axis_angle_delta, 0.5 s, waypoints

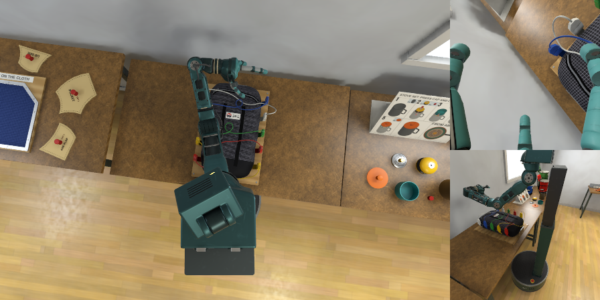R 566 -123 344, -5 -77 -64, 4 64 -77, 148, tips 0 -85 153, 73 42 152, -73 42 152. Base. Camera 104 -27 1524, 12 1 -99, 0 -100 -1

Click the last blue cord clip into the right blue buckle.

done
